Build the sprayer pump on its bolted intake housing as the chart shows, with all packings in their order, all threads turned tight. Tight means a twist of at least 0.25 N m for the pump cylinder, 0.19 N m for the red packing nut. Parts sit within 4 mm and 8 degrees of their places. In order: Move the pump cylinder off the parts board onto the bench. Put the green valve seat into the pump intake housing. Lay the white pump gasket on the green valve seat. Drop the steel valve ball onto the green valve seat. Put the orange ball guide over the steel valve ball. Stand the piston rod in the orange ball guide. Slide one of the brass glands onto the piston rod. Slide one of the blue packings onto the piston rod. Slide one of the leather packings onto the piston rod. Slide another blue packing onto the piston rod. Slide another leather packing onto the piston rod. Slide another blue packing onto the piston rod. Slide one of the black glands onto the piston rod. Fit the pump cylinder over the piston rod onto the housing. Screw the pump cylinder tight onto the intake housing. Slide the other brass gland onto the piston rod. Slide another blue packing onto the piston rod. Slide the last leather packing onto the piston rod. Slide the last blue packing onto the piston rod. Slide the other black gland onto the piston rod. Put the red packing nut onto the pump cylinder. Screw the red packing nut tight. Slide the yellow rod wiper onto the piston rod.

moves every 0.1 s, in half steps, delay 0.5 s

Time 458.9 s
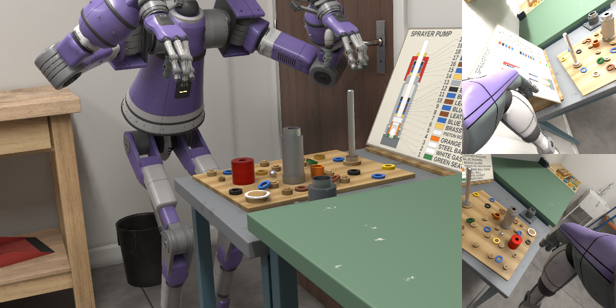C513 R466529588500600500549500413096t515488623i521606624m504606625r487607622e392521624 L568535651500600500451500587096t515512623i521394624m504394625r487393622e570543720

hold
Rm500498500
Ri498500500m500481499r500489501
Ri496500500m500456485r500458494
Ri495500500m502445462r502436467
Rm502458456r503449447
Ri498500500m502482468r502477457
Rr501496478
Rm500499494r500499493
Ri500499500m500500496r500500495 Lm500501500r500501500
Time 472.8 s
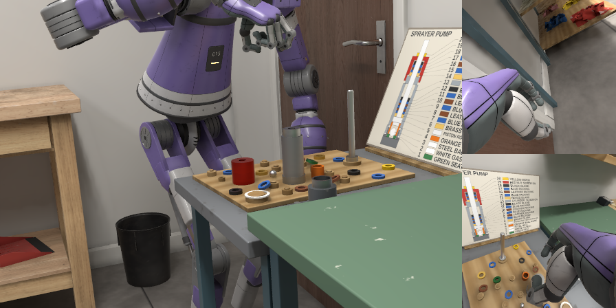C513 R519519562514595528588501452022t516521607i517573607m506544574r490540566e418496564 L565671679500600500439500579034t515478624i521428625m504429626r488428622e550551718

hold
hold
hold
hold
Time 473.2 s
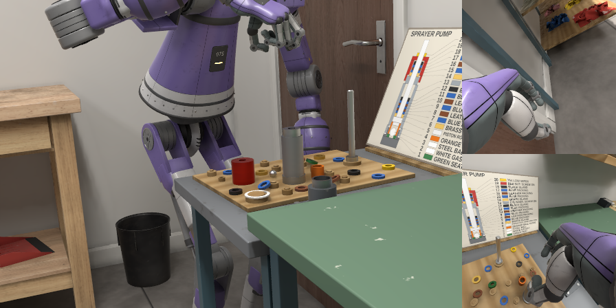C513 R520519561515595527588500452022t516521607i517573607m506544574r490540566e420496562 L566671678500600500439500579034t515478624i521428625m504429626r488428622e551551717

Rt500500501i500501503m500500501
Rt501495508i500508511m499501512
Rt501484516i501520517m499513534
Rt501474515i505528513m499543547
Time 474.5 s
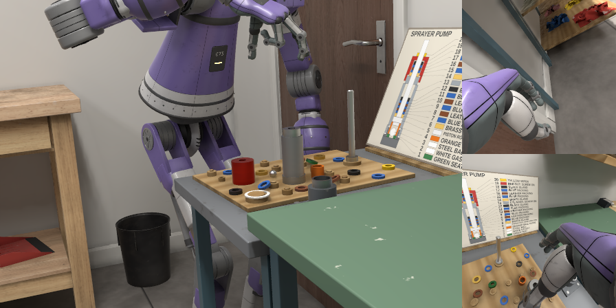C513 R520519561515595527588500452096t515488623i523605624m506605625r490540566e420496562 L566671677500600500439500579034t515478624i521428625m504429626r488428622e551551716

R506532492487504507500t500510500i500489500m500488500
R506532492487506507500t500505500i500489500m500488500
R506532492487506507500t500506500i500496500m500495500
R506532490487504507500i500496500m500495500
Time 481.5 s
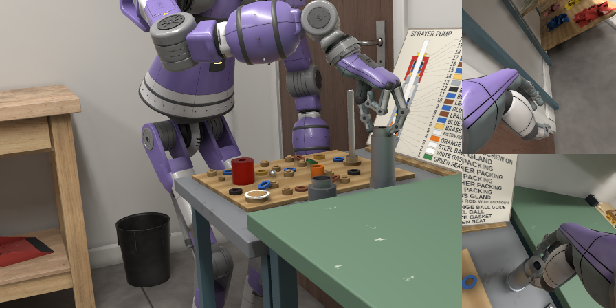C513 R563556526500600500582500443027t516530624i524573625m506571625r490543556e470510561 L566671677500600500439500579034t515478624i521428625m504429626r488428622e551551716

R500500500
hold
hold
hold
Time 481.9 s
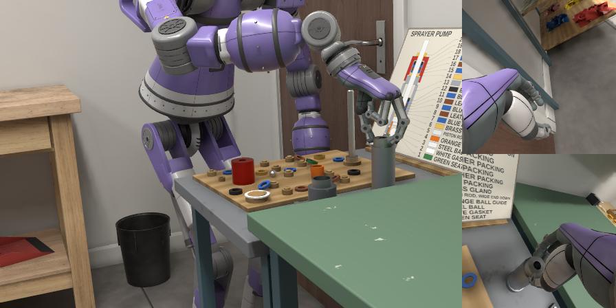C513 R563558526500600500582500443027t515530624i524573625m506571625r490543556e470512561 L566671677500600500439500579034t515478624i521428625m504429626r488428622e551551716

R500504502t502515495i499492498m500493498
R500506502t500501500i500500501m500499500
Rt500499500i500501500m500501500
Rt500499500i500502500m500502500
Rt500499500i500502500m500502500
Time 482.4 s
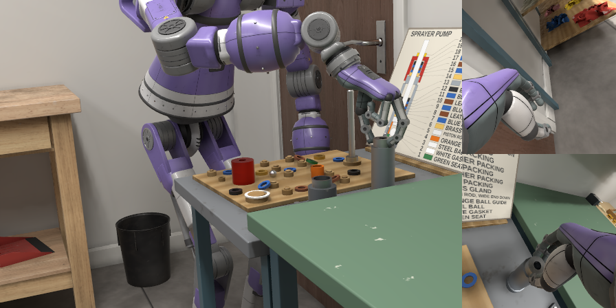C513 R563558526500600500582500443027t515530624i524573625m506571625r490543556e470512561 L566671677500600500439500579034t515478624i521428625m504429626r488428622e551551716

R500500502t500498500i500503500m500502500
R500486500t500487500i500508500m500508500r500499504
R498470500t500488500i499506500m501509500r500497506
R498460499i499502500m501506500r500498508
R500464500i499498500m501500500
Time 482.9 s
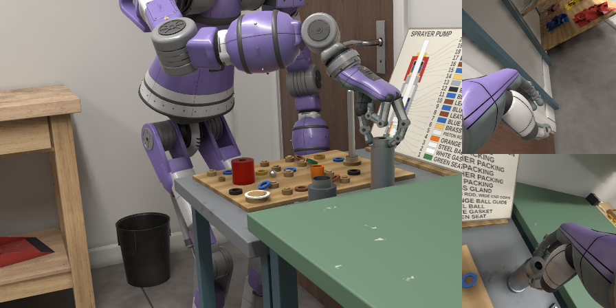C513 R563559526500600500582500443032t515527624i525575626m506574625r490543556e470512561 L566671677500600500439500579034t515478624i521428625m504429626r488428622e551551716

R500476500m500496500r500500504
hold
Rr500500502
hold
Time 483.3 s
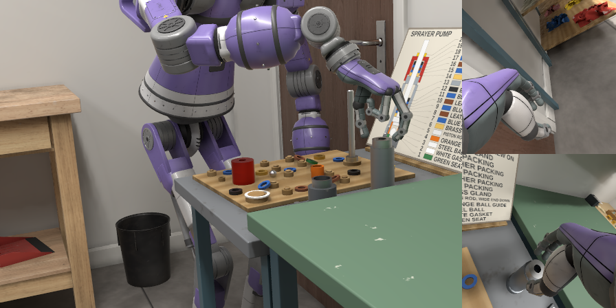C513 R563553526500600500582500443051t515516624i524581626m507583625r490540563e470510561 L566671677500600500439500579034t515478624i521428625m504429626r488428622e551551716

hold
Rt500497501i499504501m499495498
Rt500489501i497513501m498479487
Rt500480500i495518500m499467468
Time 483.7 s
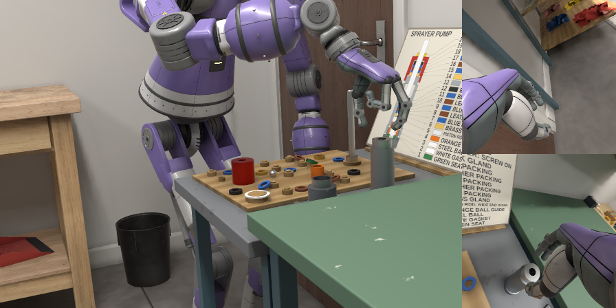C513 R563551526500600500582500443049t515515624i524579626m507579625r490540566e470509560 L566671677500600500439500579034t515478624i521428625m504429626r488428622e551551716

Rt500477498i494519498m500473459
Rt500483498i494514497m501486467
Rm501497480
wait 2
R492506516500504502500t500507501i500497501
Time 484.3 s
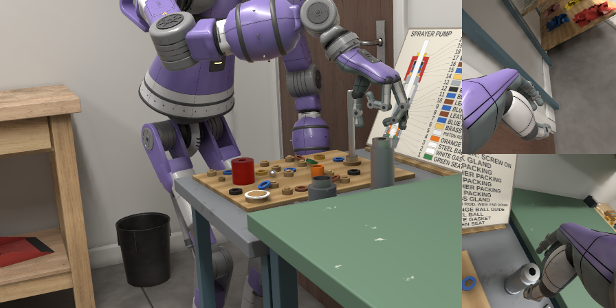C513 R562551526500600500582500443061t515497625i519598626m505547595r490540566e470509560 L566671677500600500439500579034t515478624i521428625m504429626r488428622e551551716

R484512537501508504500t500513501i500492501m500500499
R478520553503514503500t500515500i500488501e475514500
R474522562503516503500t500512495i500488499
R469524567503518505500t500511489i500488491
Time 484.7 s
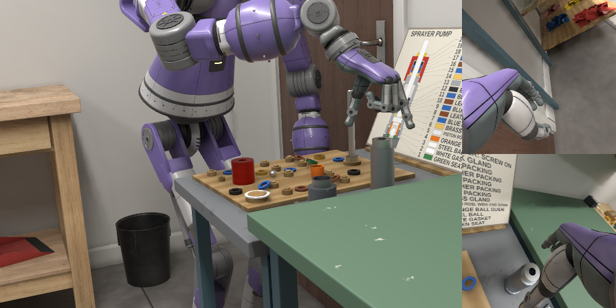C513 R562551526500600500582500443071t515488623i515605624m506544575r490540566e470509560 L566671677500600500439500579034t515478624i521428625m504429626r488428622e551551716

R471522567503516505500t501511484i501487484
R471524567503516505500t501509487i501489485
R472526569503518505500t501508492i501490491
R470524569503518505500t500504497i500497497
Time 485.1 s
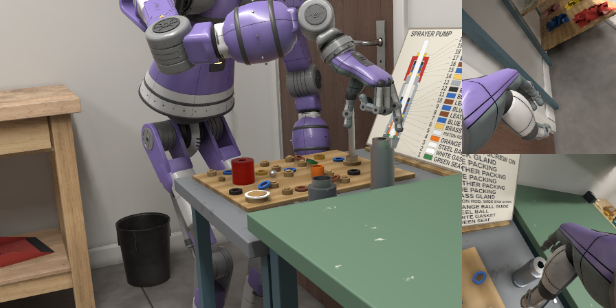C513 R559554535498600501578502437052t515502624i515594625m506544574r490540566e466512560 L566671677500600500439500579034t515478624i521428625m504429626r488428622e551551717

R472524569503518505500t500504499i500498499
R471524565503516505500t500501500i500498499e497520511
R471524567503516505500t500505499i501493498m500500498r500500498e499520513
R471522567503518505500t500501500i500499500m500499500r500499500e502522516
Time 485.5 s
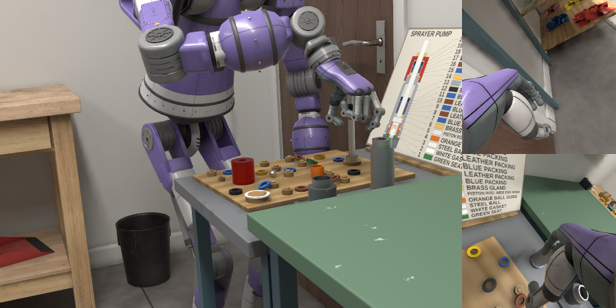C513 R553559549495600503569506428030t516516608i516578609m506544574r490540566e462518562 L566671677500600500439500579034t515478624i521428625m504429626r488428622e551551717

R472524569503518505500t501505499i501495499m500500499r500500499e505528519
R471524567503516505500t501499500i500502501m500500501r500500501e505530521
R472528562503516505500e506530523
R478532553503514503500e503528522
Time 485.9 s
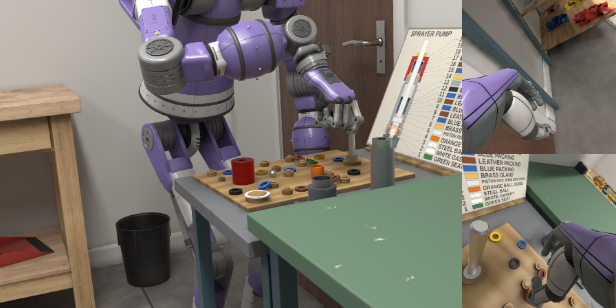C513 R546564565493600507558510419023t516520606i517572607m506544574r490540566e461522565 L566671677500600500439500579034t515478624i521428625m504429626r488428622e551551717

R483538539503510503500
R489538523
R497532511500502502500
R499520502
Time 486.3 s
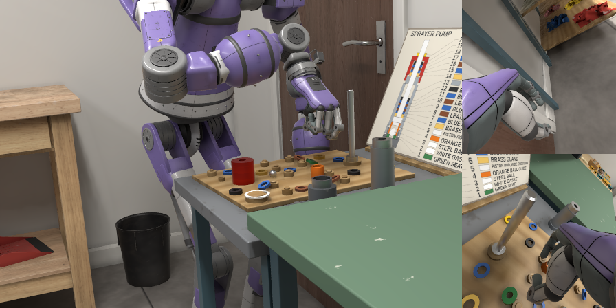C513 R541569577491599509549513414020t517522606i517571607m506544574r490540566e462529570 L566671677500600500439500579034t515478624i521428625m504429626r488428622e551551716

hold
hold
hold
R502502500502492500500
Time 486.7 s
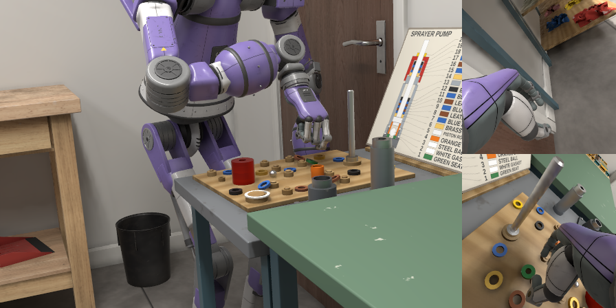C513 R537576585490599512543515411022t517521606i517572608m506544574r490540566e462533573 L566671677500600500439500579034t515478624i521428625m504429626r488428622e551551717

R502504501502484500500
R502506501504476499500
R502510501504474501500
R502514500504480501500
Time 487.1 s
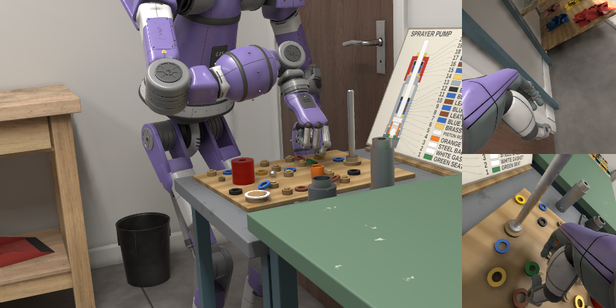C513 R537578585489599511543515411022t517521606i517572608m506544574r490540566e462533573 L566671677500600500439500579034t515478624i521428625m504429626r488428622e551551717

R502516500502490500500
hold
R500504500500498500500
hold
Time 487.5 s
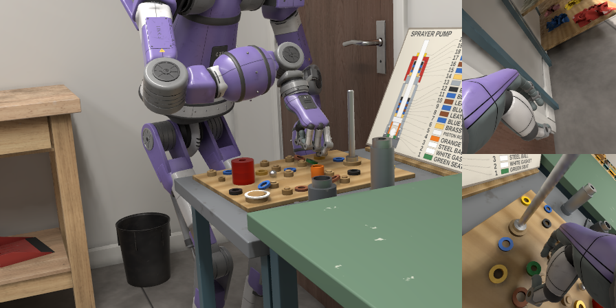C513 R538579585487598512555517419022t517521606i517572608m506544574r490540566e459532572 L566671677500600500439500579034t515478624i521428625m504429626r488428622e551551717

hold
hold
R500502500
R498506500
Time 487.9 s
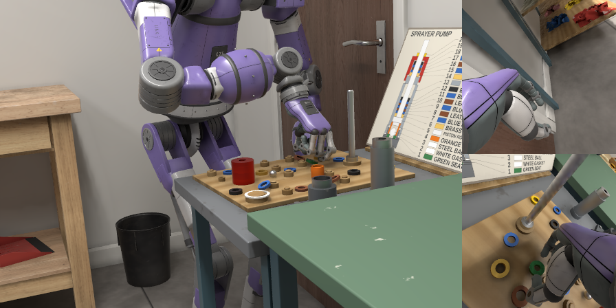C513 R538581585487598512559518421022t517521606i517572608m506544574r490540566e458532572 L566671677500600500439500579034t515478624i521428625m504429626r488428622e551551717

R498508500
R500506500
R500506500
R500506500
R500506500
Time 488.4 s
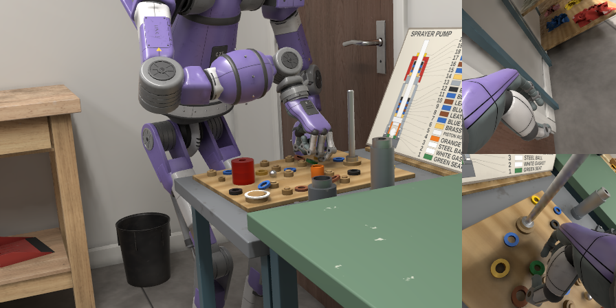C513 R538582585487598512560518422022t517521606i517572608m506544574r490540566e458532572 L566671677500600500439500579034t515478624i521428625m504429626r488428622e551551717

R500506500
R500506500
R500506500
R500506500
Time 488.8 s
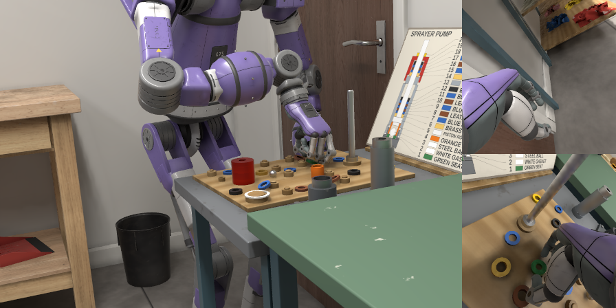C513 R538583585487598512560518422022t517521606i517572608m506544574r490540566e458533572 L566671677500600500439500579034t515478624i521428625m504429626r488428622e551551717

R500506500e501496498
R500500500i499501501
Ri499502501
hold
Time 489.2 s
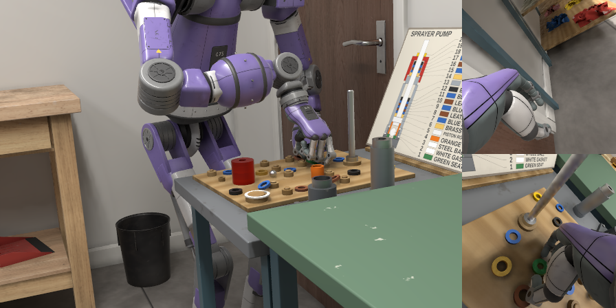C513 R538584585487598512560518422022t517521606i517572607m506544574r490540566e458533573 L566671677500600500439500579034t515478624i521428625m504429626r488428622e551551717

hold
R500500500
hold
R500500500501500498500t500505500i500496500
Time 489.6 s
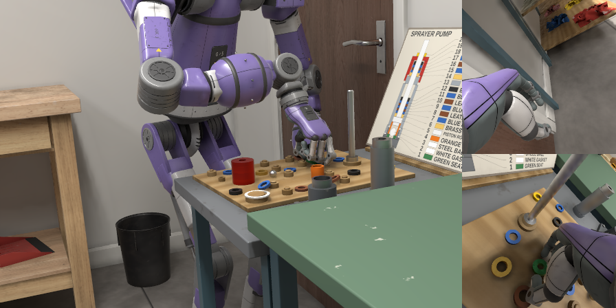C513 R538584585487598512560518422022t517521606i517572607m506544574r490540566e458532572 L566671677500600500439500579034t515478624i521428625m504429626r488428622e551551716

R499496502501500496500
R499496502503500495500i501495500
Ri501495500
Rt500501500i500495500
Rt500502500i500495500
Rt500503500i500495500
Rt500499500i500499500
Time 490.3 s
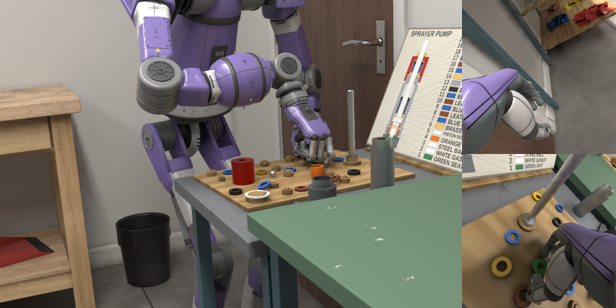C513 R538584585489599513560517422017t517525606i517569607m506544574r490540566e456532572 L566671677500600500439500579034t515478624i521428625m504429626r488428622e551551716

Rt500502499i500498499m500500499r500500499
Rt501504498i501496497m500500497r500500497
R500494500i501496498
R500482500m500500497r500500497
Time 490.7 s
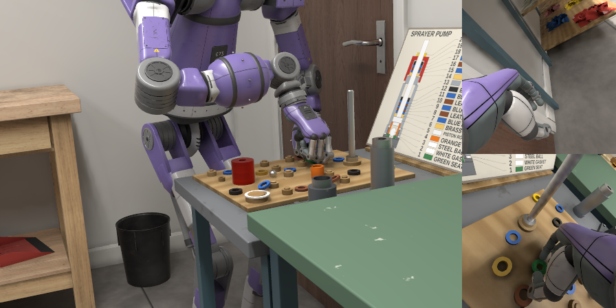C513 R538584585489598514560517422013t517526606i518564608m506544574r490540566e456532572 L566671677500600500439500579034t515478624i521428625m504429626r488428622e551551716

R498470484500500498500i501494497m500500497r500500497
R495464456503500495500t499503498m500500497
R494466425506500492500m500500497r500500497
R493472403508500490500t499502499i501496499m500500497r500501497
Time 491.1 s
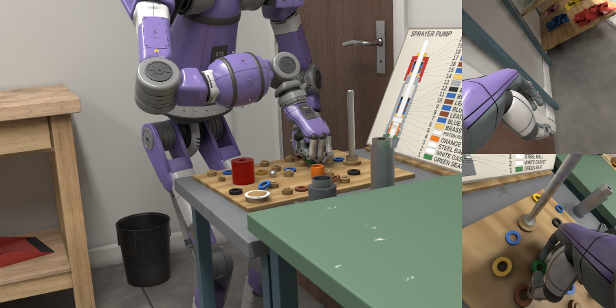C513 R538584585489598514560517422012t518527606i518565608m506544572r490540564e456532572 L566671677500600500439500579034t515478624i521428625m504429626r488428622e551551716

R492478393507500488500t498500499i500497499m500500497
R492482391507500488500m500500499r500501499
R492482391507500488500t499500499r500501501
R492480391507500488500m500500501
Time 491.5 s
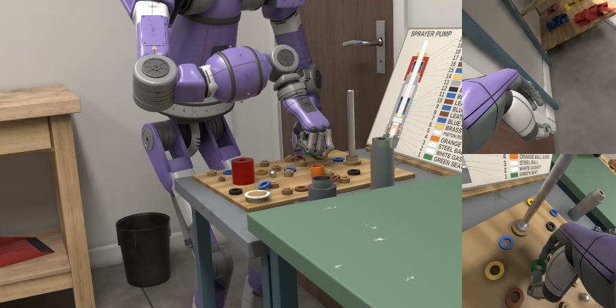C513 R537577580492599515561517422012t518527607i518565608m506544568r490540561e452528569 L566671677500600500439500579034t515478624i521428625m504429626r488428622e551551716

R489480389507500488500
R490482391507500488500t500502499m500500501
R491482389507500488500t500501499
R492482391507500488500
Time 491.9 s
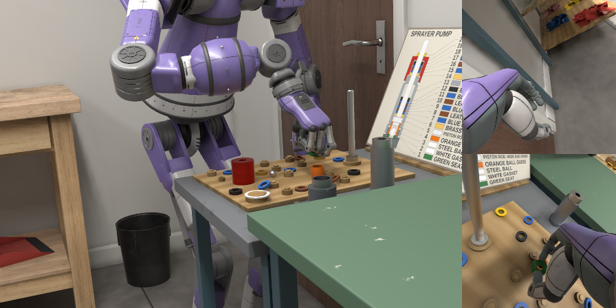C513 R536573558499598520562516423012t517527606i518564608m506544566r490541558e444521565 L566671677500600500439500579034t515478624i521428625m504429626r488428622e551551716

R493484395507500488500t501502499i501496498
R493488397508500490500m500500499r500500499
R494500415506500492500t500503499i501495498m500501498r500500498
R495518448m500500497
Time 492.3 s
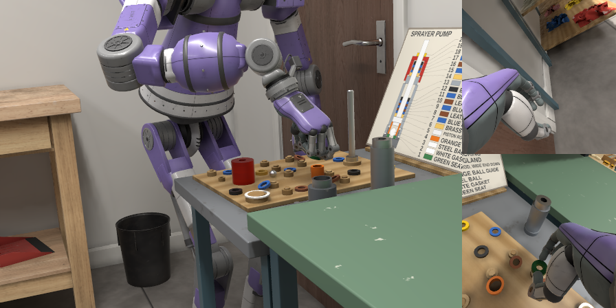C513 R534569536508596526564515424012t517527606i517564608m506544567r490542559e442516562 L566671677500600500439500579034t515478624i521428625m504429626r488428622e551551716

R496526476500500498500t499504498m500501497r500501498
Rr500501498
R498506499t499502498i500496498
Rt499500499i500497499m500500501r500500501
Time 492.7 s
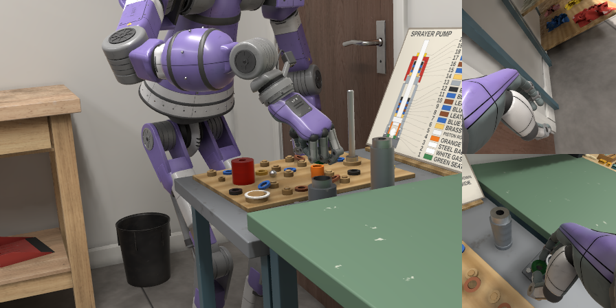C513 R533566514515593532565515425012t518527607i518564608m506544567r490542559e450514560 L566671677500600500439500579034t515478624i521428625m504429626r488428622e551551716

Rm500499503r500499502
R500500500500500498500t500500499r500499503
R501502498503500495500m500499503
R501502496505502495500
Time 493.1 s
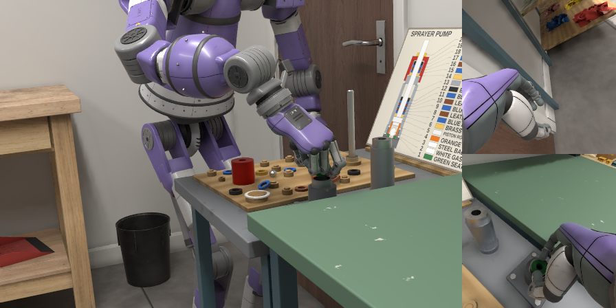C513 R532569509517593533565514426012t517528607i518565608m506545563r490543556e452515560 L566671677500600500439500579034t515478624i521428625m504429626r488428622e551551716

R503504497505502495500
R501506498
R502508500
R502506500
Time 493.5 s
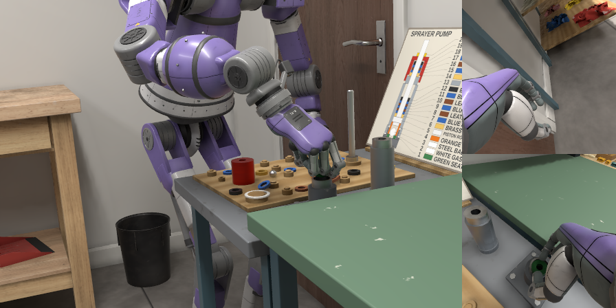C513 R532570509517593533565514426012t517527606i518564608m506544566r490542558e452515561 L566671677500600500439500579034t515478624i521428625m504429626r488428622e551551716

R503504497502500500500
R503502497500500498500
R501500498497500497500
R500500498492500494500
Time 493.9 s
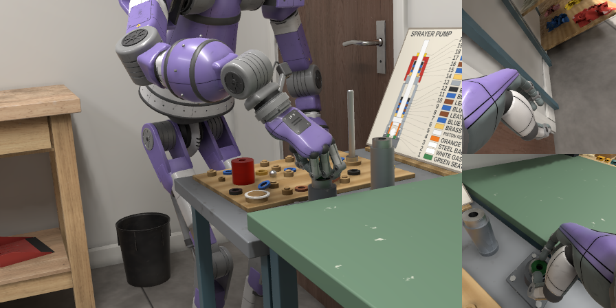C513 R532570508521591535565514425012t517527606i518564608m506544567r490542559e453516561 L566671677500600500439500579034t515478624i521428625m504429626r488428622e551551716

R498502500487500489500
R499504502487500489500e466508504
R499502502489500490500
hold
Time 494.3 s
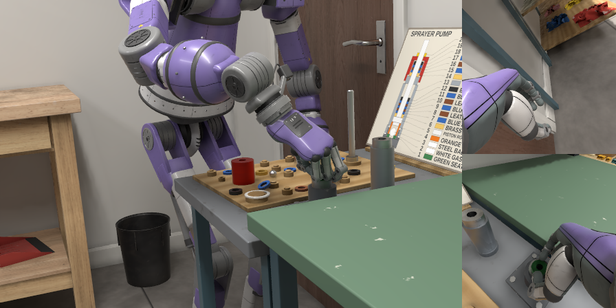C513 R533571508521591535565513425012t517527606i518564608m506544567r490542559e454516561 L566671677500600500439500579034t515478624i521428625m504429626r488428622e551551716

hold
hold
Ri500498499r500500501
Ri500499500
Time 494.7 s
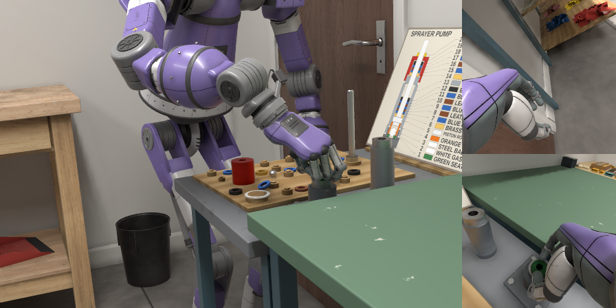C513 R533572508527592528566503425012t517527606i518564608m506544567r490542559e448518562 L566671677500600500439500579034t515478624i521428625m504429626r488428622e551551717

Rt500499500i500501500r500500499
Rt500498500r500500499
Rt500497500i500502500
Rt499496500i499505500m500500501r500500501
Rt499494500i499508500m500500502r500499502
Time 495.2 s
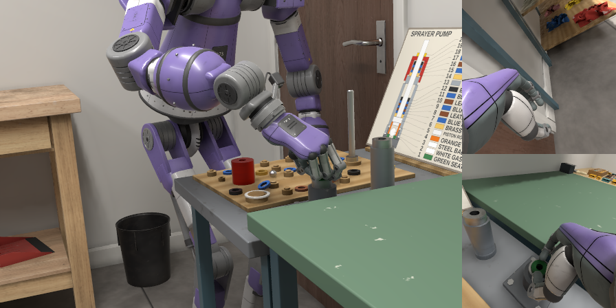C513 R533572508529592526566501425012t517527606i518564608m506544567r490542560e448518562 L566671677500600500439500579034t515478624i521428625m504429626r488428622e551551717

Rt498490503i498514500m500500504r500499504
Rt499492502m500500505r500499505
Rt499496501i499506501r500499504
Rm500500503r500499503
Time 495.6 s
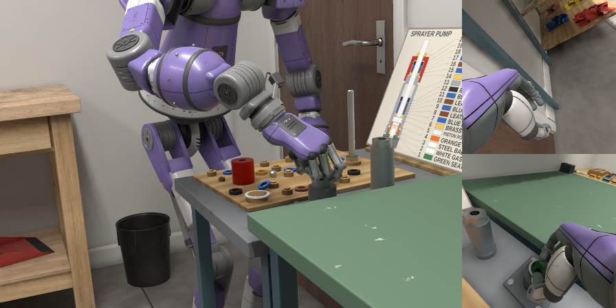C513 R533572508529592526566501425018t517523606i517567608m506544568r490542559e448518562 L566671677500600500439500579034t515478624i521428625m504429626r488428622e551551717

hold
R500498500r500500501
R496484501
R489468505498498500500
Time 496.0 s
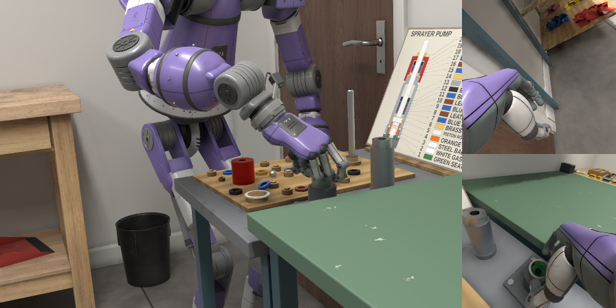C513 R533572508529592526566501425032t516514608i516580608m506544573r490541564e448518562 L566671677500600500439500579034t515478624i521428625m504429626r488428622e551551717

R460474522497496503500
R428496544493494506500
R409516555492492508500
R407526558492490508500
R416534552494490508500
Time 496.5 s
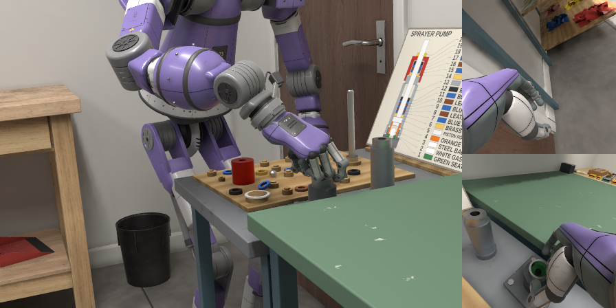C513 R533570508529592526566501425032t515515608i515579609m506543574r490540566e445517562 L566671677500600500439500579034t515478624i521428625m504429626r488428622e551551717

R427540545494490508500
R452544530
R475544516499496502500
R493530506500498502500
